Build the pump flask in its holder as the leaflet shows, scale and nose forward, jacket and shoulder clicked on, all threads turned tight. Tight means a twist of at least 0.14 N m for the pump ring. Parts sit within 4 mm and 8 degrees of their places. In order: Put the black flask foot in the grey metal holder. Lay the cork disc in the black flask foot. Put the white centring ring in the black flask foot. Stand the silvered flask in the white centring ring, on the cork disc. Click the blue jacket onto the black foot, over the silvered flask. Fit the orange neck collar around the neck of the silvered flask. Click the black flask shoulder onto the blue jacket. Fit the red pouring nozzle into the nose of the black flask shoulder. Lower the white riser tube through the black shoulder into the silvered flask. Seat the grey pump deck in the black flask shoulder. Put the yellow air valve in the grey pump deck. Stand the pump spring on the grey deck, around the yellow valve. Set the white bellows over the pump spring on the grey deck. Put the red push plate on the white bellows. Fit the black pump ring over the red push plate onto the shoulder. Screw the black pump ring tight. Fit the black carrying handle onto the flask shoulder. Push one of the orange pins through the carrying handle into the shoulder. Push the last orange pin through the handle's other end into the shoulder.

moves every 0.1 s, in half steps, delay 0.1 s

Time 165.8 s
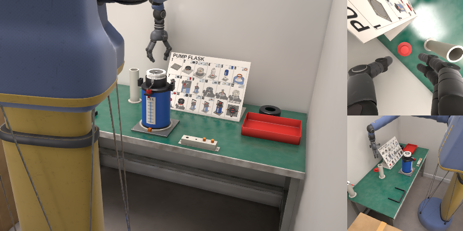C526 R484655763499600499409499457064t500456677i515543678m485543678e524523671

R491608510e453582516
R493608510e447580515
R493606510502500498500
R496598508
R496586508
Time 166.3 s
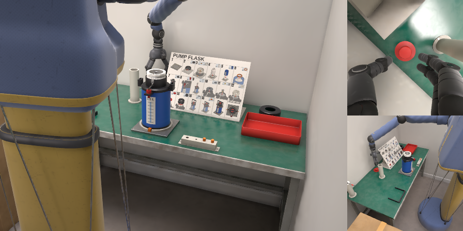C526 R482684767500600499410499457064t500456677i515543678m485543678e511543675

R498562504
R498538502
R500516498
hold
hold
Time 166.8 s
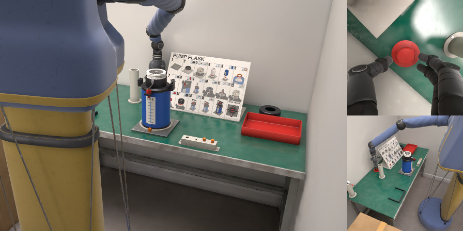C526 R482699769500600499410500457064t500456677i515543678m485543678e503556676

hold
hold
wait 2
R500496496
hold
R500496498
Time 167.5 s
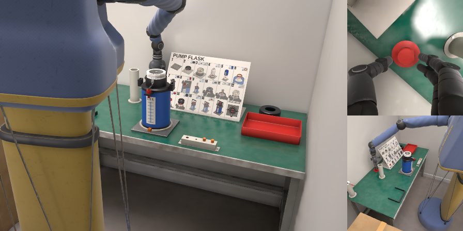C526 R482699769500600500410500457064t500456677i515543678m485543678e503556676

hold
hold
R498506496
R498514496
R498526496
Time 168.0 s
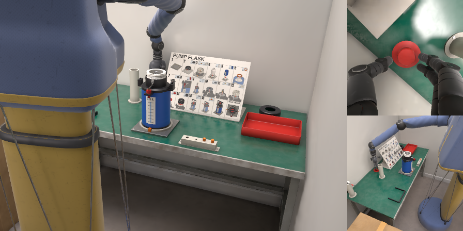C526 R482700769500600500410500457064t500456677i515543678m485543678e503556676

R496534498
R496532498
R496520496t500504500i500496500m500496500
R498510496t500512500i500488500m500488500
R500504498t500512500i500488500m500488500
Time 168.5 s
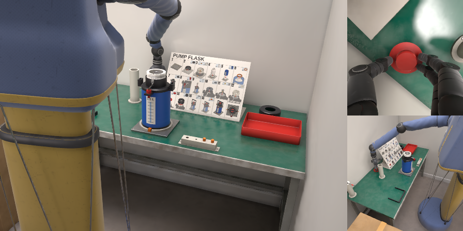C526 R482708769500600500410500457060t500458677i515541678m485541678e498563675

Rt500499500i500488500m500488500
Rt500504498i500498499m500498499
R498504496500502498500t500510497i500497498m500497498
Rt500516497i500497499m500497499
Rt500513497i500494499m500494499
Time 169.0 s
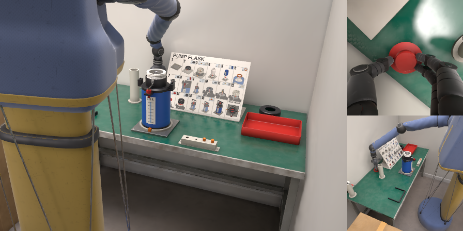C526 R482708769499600500409499458054t500459677i515536677m485536677e497564675

hold
R496500494
R496488494
R496472494
R499442488
R499416478
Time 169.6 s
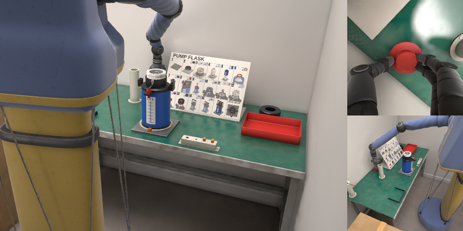C526 R482705768500600500409500458054t500460676i515536678m485537678e500562675

R500400468e564420495
R498396460
R498392458
R498392458
R498392458
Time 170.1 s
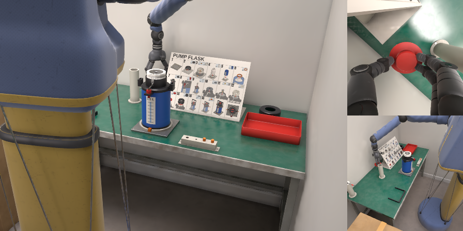C526 R482679759500600501409501458054t500460676i515537678m485537678e520540672

R498396454
R499400446e549434477
R499408436e552436471
R498418424e558446463
R501430410e562458457
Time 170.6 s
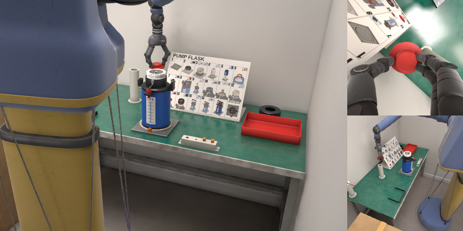C526 R483653745500600501409501458054t500460676i515537678m485537678e537521665

R499444402e558466457
R500454396e561474453
R500462394e561480451
R500460394e557480451
R500462392e553480451
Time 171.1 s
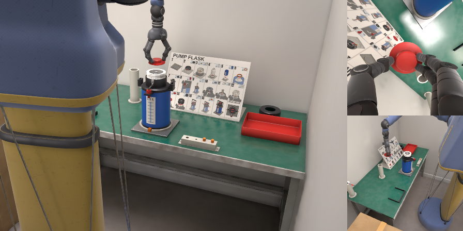C526 R484640719500600501409501458054t500460676i515537678m485537678e555511652

R500462392e553482449
R500462394e551484449
R498462394e547484450
R500464394e543484450
R500468392e541488450
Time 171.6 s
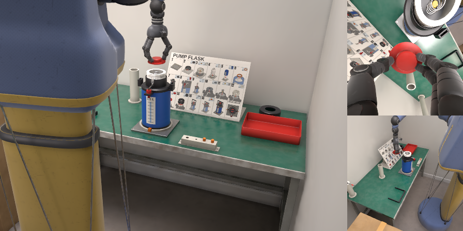C526 R485630691500600501409500458054t500460676i515537678m485537678e568505638

R500474390498500502500e541492446
R498480390
R500490396
R499500408496500500500
R497510440
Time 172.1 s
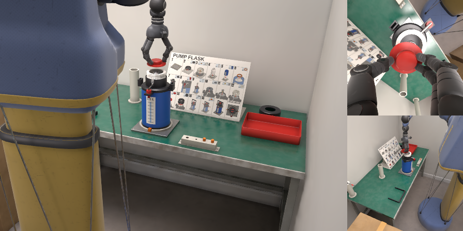C526 R486626663499600501409500458054t500460676i515537678m485537678e579503625

R498514470
R497510490
hold
hold
hold
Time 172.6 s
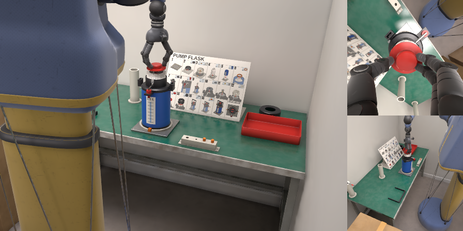C526 R486629657499600500409499458054t500460676i515537678m485537678e580505623

R498506496498500500500e506504494
R498516498e504510498
R498520498e504514498
R498518498e506514496
hold
hold
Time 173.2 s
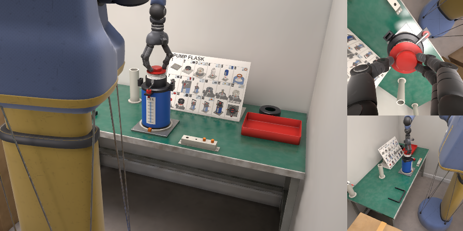C526 R486633657499600498409499458054t500460676i515537678m485537678e580507624

hold
R496498498500500500500
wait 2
Rt500506499i500496499m500496499
Rt500499500i500499500m500499500
Rt500498500i500502500m500502500
Rt500497500i500503500m500503500
Rt500497500i500504500m500504500
Rt500499500
hold
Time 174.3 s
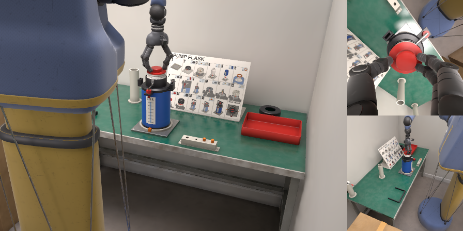C526 R486633657499600499409498458060t500457677i515539678m485539678e580508624

hold
R498492498m500501500
R498478498
R508462500t500492500i500509500m500509500
R528448505500502500500t500484500i500517500m500517500
R555454511500504500500t500477500i500524500m500524500e538480434
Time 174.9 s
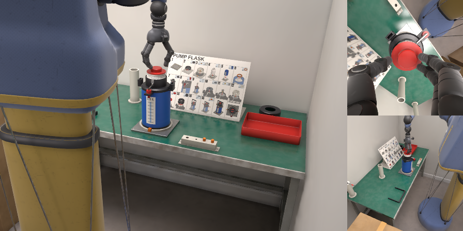C526 R487628657499600499409498458070t500453677i515545678m485545678e581505622

R585474517500506500500t500476500i500526500m500526500e549494416
R603494520500506498500t500481500i500519500m500519500e551512413
R609506522500506498500e544522418
R605512524500506498500e538522426
R603516522500508498500e534522430
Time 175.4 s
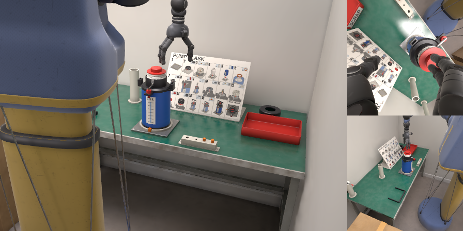C526 R513624663498600499407498463128t500424677i515574678m485575678e593505602

R603522522502508498500e525524439
R603528522502506498500e523524445
R601532521502506496500e518526457
R601534519502506496500e514524463
R601534519502506498500e512520467
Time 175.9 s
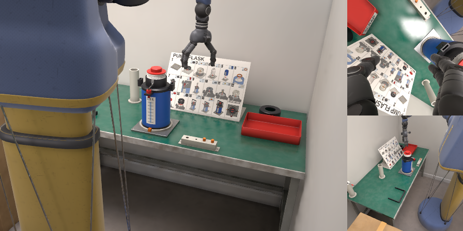C526 R541632669498600499405498469129t500423677i515575678m485575678e599510587

R601534521500508498500
R601532521502508498500
R601534521502506496500
R601534519502506496500e502514494
R599532521502506498500e500510502
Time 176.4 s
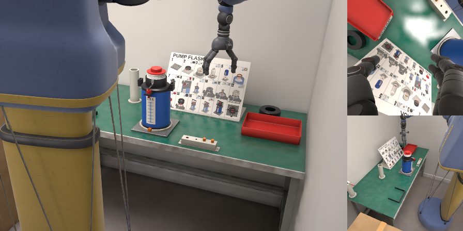C526 R569642675498600499403498475129t500423677i515575678m485575678e602516581

R599532521502506498500e497512510
R601532521502508496500
R601534521502508496500
R601534521502506498500
R599534523502506498500e490518536
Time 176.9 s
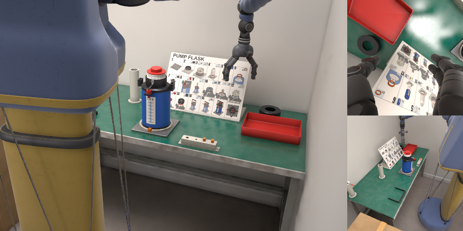C526 R597652681499600499402498481129t500423677i515575678m485575678e601519582

R599532523502506496500e486518545
R599532523502506496500
R599534521502506496500
R593544521502506498500
R581560518500506498500e470546573
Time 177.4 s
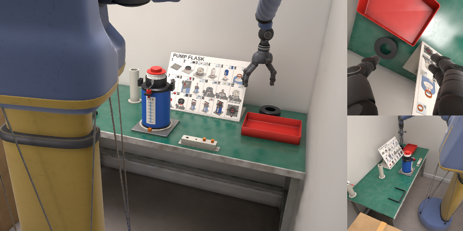C526 R625662688499600500401499486129t500423677i515575678m485575678e598524592

R567576516500504496500e466560578
R555586515502504496500e462576572
R546590510
R540592506502502496500
R532570508502502496500
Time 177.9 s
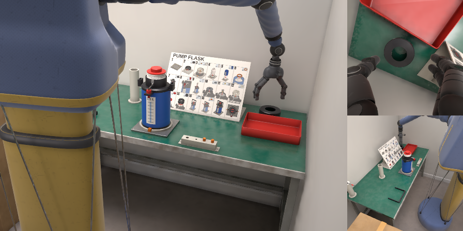C526 R642685692498600499400498490129t500423677i515575678m485575678e590539610

R520546505
R508524502e470560528
hold
hold
R494496498500502498500
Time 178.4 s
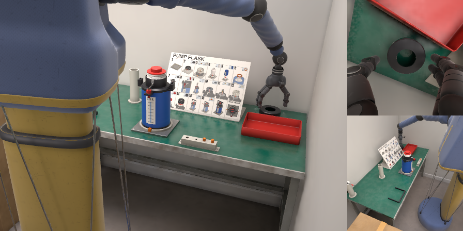C526 R647694693500600500400500491129t500423677i515575678m485575678e584552617

hold
hold
R496504500
R494514500
R492526500
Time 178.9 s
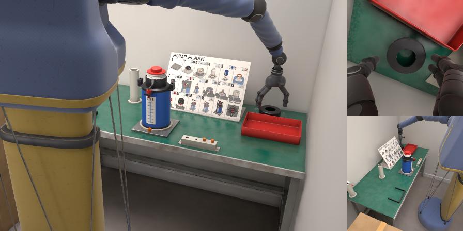C526 R647695693500600500400500492129t500423677i515575678m485575678e583553617

R494534500
R494532496
R496520496t500505500i500496500m500496500
R496510496t500513500i500489500m500488500
R496504496i500489500m500488500
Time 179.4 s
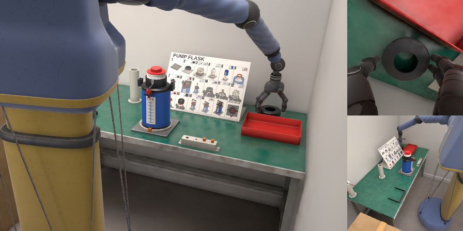C526 R647704694500600500400500492124t500426677i515573678m485573678e579561621

Ri500489500m500488500
Rt500497500i500499500m500499500
Rt500503501i500497501m500496501
Rt500510502i500495501m500494501
Rt500511502i500493501m500493501
Rt500514500i500490500m500489500
R494494496t500513500i500489500
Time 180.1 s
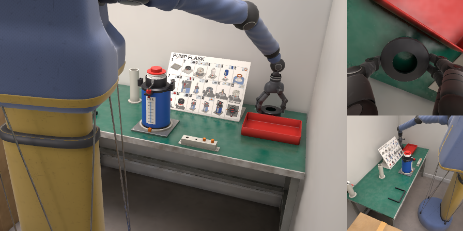C526 R647704694500600500400500492113t500431677i515566678m485566678e578562621

R494484496
R494468494m500489501
R486442491500496500500
R472418493500492500500
R463404488500490502500
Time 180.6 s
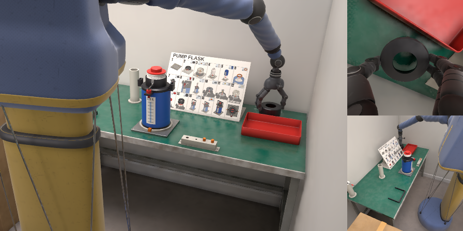C526 R645696693501600500401501490112t500431677i515565678m485566678e583555617

R455400488500488502500
R451398487500486502500
R449398489498486502500e520434467
R451398487498486502500
R450398489498484502500
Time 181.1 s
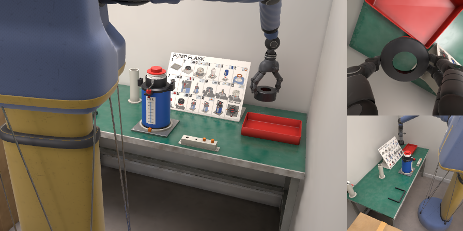C526 R633671691501600501403501478112t500431677i515565678m485566678e595532601

R451398487498484502500
R445402487498484502500
R433416484498480502500
R417432482498476502500e507472474
R405450479498472502500e505476480
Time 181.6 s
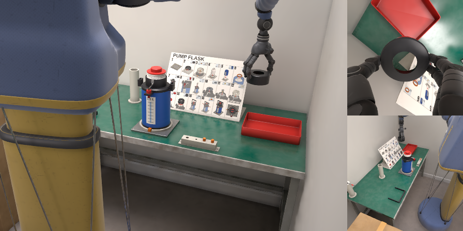C526 R618647687501600501408501462112t500431677i515565678m485566678e600520587

R397460478498470502500e503480486
R395468476498468502500
R395468476498468502500
R393470476498468502500
R393470476498468502500
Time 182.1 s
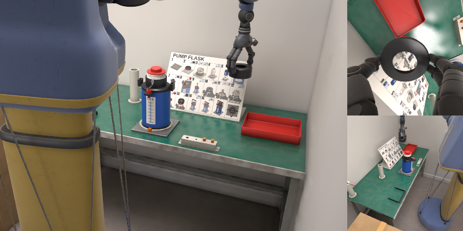C526 R592638681501600501422501437112t500431677i515565678m485566678e602515579

R393468478498468502500e500488500
R395468476498468502500e498486506
R393470476498468502500e495484512
R393470476498468502500
R393468476498468502500
